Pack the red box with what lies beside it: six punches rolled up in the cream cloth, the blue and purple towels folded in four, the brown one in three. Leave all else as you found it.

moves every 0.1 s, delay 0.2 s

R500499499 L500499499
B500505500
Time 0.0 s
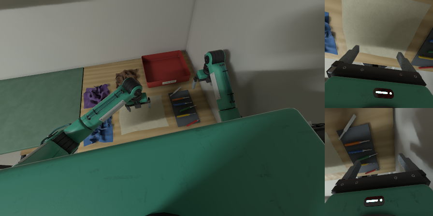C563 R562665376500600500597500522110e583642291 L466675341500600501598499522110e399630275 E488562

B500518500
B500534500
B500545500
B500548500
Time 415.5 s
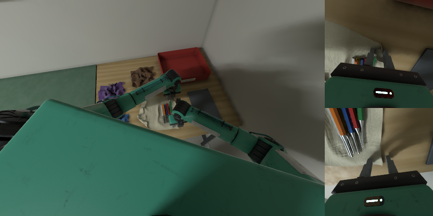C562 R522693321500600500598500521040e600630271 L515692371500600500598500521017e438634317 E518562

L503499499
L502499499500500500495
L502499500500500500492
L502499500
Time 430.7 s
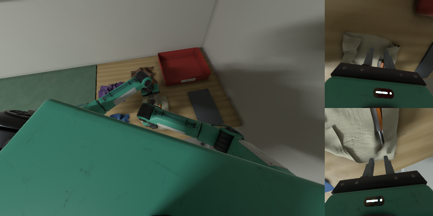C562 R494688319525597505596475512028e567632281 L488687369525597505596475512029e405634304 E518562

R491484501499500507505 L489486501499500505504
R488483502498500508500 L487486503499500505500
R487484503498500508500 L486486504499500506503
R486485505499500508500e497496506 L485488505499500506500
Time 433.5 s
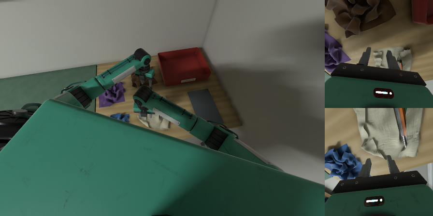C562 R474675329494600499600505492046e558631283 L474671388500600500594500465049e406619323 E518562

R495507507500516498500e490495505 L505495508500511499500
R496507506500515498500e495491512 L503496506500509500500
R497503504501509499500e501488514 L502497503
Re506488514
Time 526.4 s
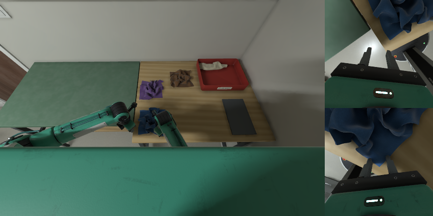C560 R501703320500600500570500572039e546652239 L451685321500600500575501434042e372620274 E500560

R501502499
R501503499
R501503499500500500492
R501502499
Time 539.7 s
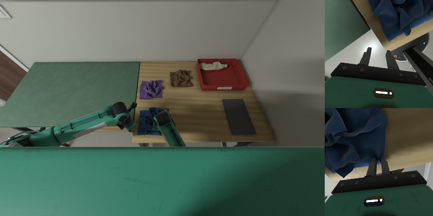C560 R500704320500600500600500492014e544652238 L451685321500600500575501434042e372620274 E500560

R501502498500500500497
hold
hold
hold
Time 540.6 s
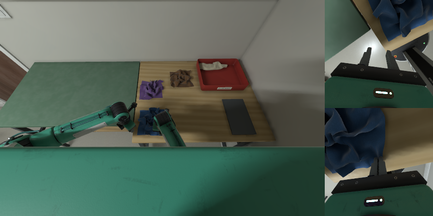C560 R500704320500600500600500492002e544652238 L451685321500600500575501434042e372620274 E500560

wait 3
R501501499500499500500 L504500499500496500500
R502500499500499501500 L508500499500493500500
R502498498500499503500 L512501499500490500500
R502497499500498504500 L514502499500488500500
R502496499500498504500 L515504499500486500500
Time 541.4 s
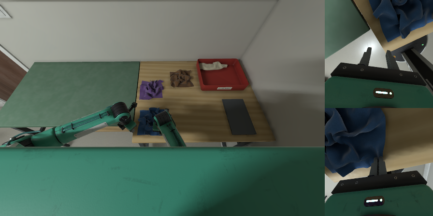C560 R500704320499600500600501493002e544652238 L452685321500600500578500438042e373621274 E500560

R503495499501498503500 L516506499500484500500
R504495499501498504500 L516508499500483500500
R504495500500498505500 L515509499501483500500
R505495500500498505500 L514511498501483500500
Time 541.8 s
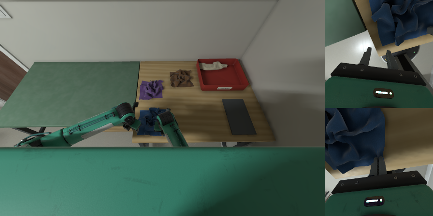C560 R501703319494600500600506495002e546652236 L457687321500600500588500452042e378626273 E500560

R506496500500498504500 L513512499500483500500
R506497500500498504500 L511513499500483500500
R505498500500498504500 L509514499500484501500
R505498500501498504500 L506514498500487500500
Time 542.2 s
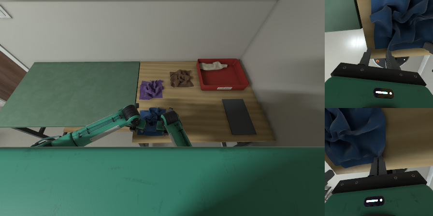C560 R502701320487599500599513498002e548653235 L464692321500600500598500479042e385632271 E500560

R505499499501498504500 L505512499501490500500
R504499499500499503500 L503510499501494500500
R503499499500499502500 L502508499
L501504500
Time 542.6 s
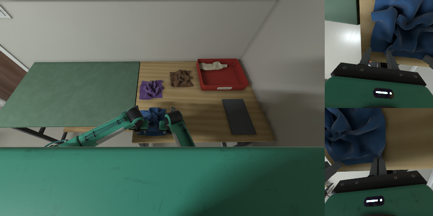C560 R504700320482598500598518501002e550653234 L466697321500600500600500497042e390636268 E500560

hold
hold
hold
R505499499500500499500
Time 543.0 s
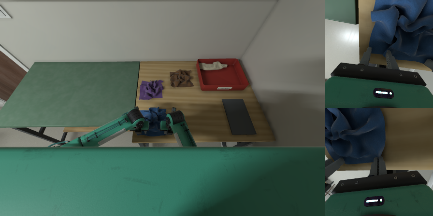C560 R505700320480598500598520502002e551653234 L467700321500600500600500501042e391637268 E500560

R510498500500500498500
R515498500500500497500
R518498500500500496500
R519497499500500495500
R518497499500500495500
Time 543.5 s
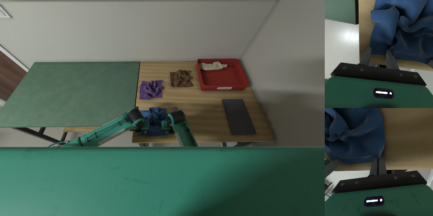C560 R508700320483599500598517502002e553653234 L467700321500600500600500501042e391637268 E500560

R515497499500500495500
R513498499500500496500
R508499499
hold
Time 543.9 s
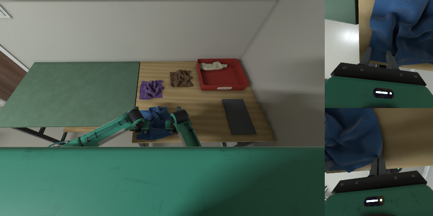C560 R516699320490599500599510501002e556653235 L467700321500600500600500501042e391637268 E500560

hold
hold
R500499500
L501499498
L501499495
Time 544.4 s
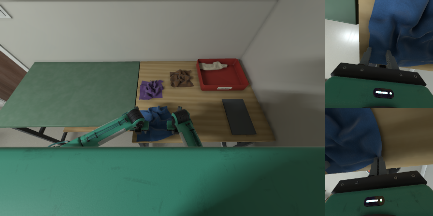C560 R518699320492600500600508501002e557653235 L467700321500600500600500501042e391637268 E500560

L500499490
L500499486
L501499484
L501501484
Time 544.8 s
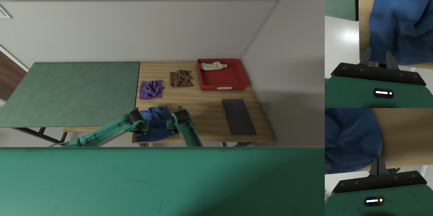C560 R517699320492600500600508501002e557653235 L467700319500600500600500501042e390637267 E500560

L501503485
L500505487
L500506491
L500504495
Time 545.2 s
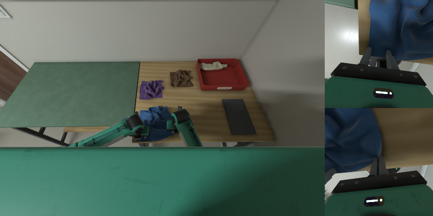C560 R517699320492600500600508501002e557653235 L467701313500600500600500501042e389637263 E500560

hold
hold
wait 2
L501501500
L501502500
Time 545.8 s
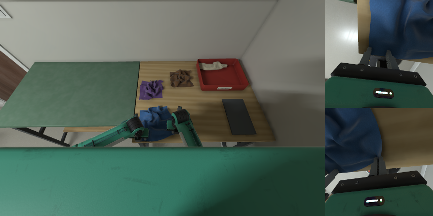C560 R517699320492600500600508501002e557653235 L467703311500600500600500501042e388638261 E500560

L501502499
L500502499500500500497
hold
L500502499500500501495
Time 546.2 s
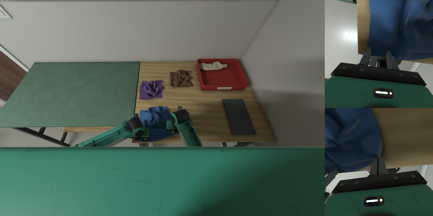C560 R517699320492600500600508501002e557653235 L467703311500600500600500501042e389638261 E500560

hold
hold
L500501499
L500501499500500500493
L500502499
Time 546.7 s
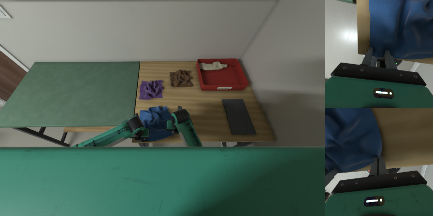C560 R517699320492600500600508501002e557653235 L467703311500600500600500501035e389638261 E500560

hold
hold
L500501499500500501493
hold
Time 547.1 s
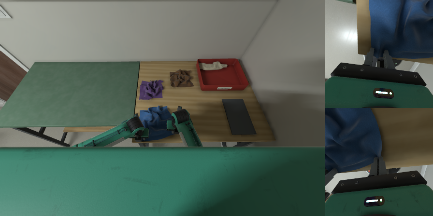C560 R517699320492600500600508501002e557653235 L467703311501600500600499501028e389638261 E500560

L500502499
hold
L500502499500500500492
hold
hold
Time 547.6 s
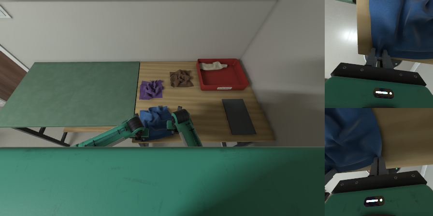C560 R517699320492600500600508501002e557653235 L467703311500600500600500501021e389638262 E500560

hold
L499501498500500501495
hold
L500502499
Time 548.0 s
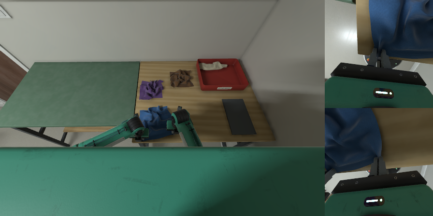C560 R517699320491600500600509501002e557653235 L467703311500600500600500501007e389638262 E500560

hold
L500502499500500500495
hold
hold
hold
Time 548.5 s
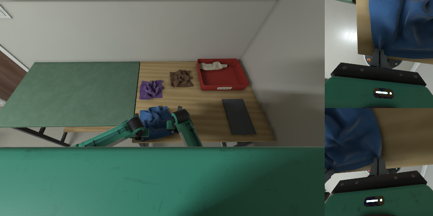C560 R517699320491600500600509501002e557653235 L467703311500600500600500500002e389638262 E500560

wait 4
R501493500 L499495500
R501486500 L500488502
R502481501500500499500 L500481505
R503479503 L501478506
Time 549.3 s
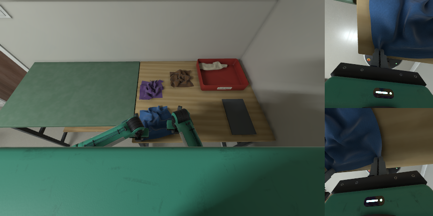C560 R517697321491600500600509501002e557653235 L467702312500600500600500500002e389638261 E500560

R504476505500500499500 L502475508
R505474506 L503473510
R506473507500500499500 L504471512
R506470509 L504469513
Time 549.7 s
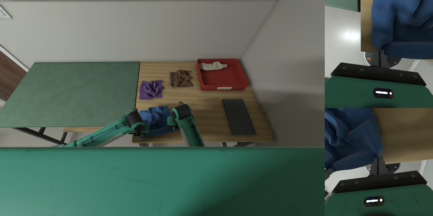C560 R518688322492600500600508501002e556654238 L468692315500600500600500501002e388637264 E500560

R506469510500500498500 L505468514
R506468511e505499526 L505468514
R504473511501499499500e546497542 L505473512
R505480507e572491550 L504479509
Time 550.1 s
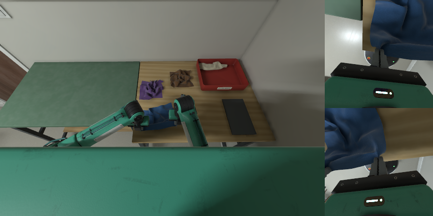C560 R521675326494600500600506501002e555653244 L469679321500600500600500500002e390636270 E500560

R508485504499500500500e562487544 L505483507500499500500
R506485503499501500500e542486536 L504483507
R504479506e537481540 L503478509e502490522
R505471509500500499500e541472549 L504470513e498479535
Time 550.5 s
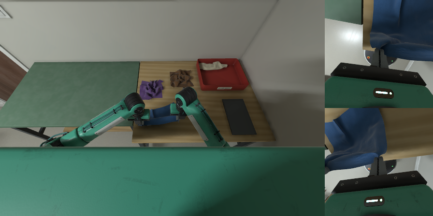C560 R522667330495600500600505502002e576650262 L470670325500600500600500501002e392635276 E500560

R507466512e540466552 L506464516e497472541
R508464512499500499500e534464549 L507462517e498469542
R507463510e527463545 L507462515e498467540
R506464509e523463540 L506462513e498465537
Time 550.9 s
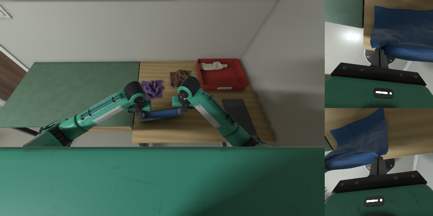C560 R524656333496600501600504502002e592640280 L473660330500600501600500501002e392628288 E500560

R505464508500500499500e519463536 L505462512e498463535
R505465507e515464532 L504463511e498461532
R504466506500500499500e513466528 L504464510e498460530
R504467505e511467525 L504466508e498459527
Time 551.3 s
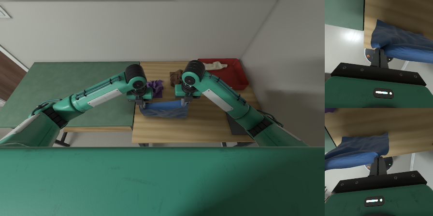C560 R527641338498600500600502502002e602624297 L475644336500600500600500501002e391613304 E500560

R504469504500500499500e509468522 L504467506e498458524
R503471503e507470519 L503468504e497458520
R502473501e505473517 L503471502e499461516
R501475500500500499500e504476514 L502474501e499466513
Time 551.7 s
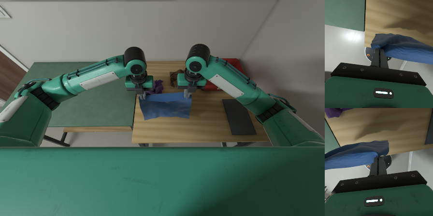C560 R529626340499600500600501502002e607610308 L477628340500600500600500501002e389595315 E500560

R501478500e504476513 L501477501e499469510
R501482500e506475511 L501480500e498471508
R500488499e505481508 L500486499500499500500e499479505
Le499491502
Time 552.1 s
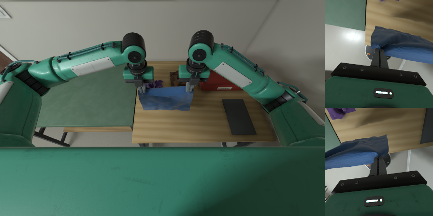C560 R529617341500600501600500502002e610599314 L478617341500600500600500501002e388580321 E500560

hold
R500499499
hold
hold
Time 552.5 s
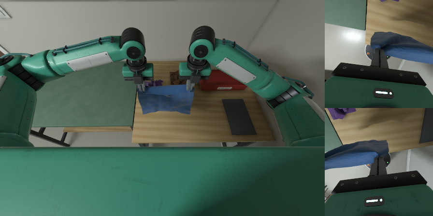C560 R529614341500600500600500502002e611595316 L478615341500600500600500502002e388574322 E500560

hold
hold
hold
hold
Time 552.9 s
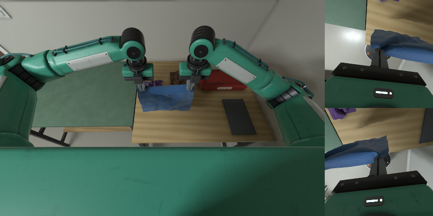C560 R529614341500600500600500502002e611595316 L478615341500600500600500502002e388574322 E500560

hold
hold
hold
hold
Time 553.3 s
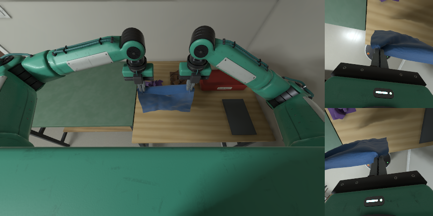C560 R529614341500600500600500502002e611595316 L478615341500600500600500502002e388575322 E500560

hold
hold
hold
hold
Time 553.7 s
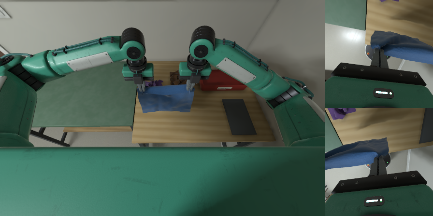C560 R529614341500600500600500502002e611595316 L478615341500600500600500502002e388575322 E500560

hold
hold
hold
hold
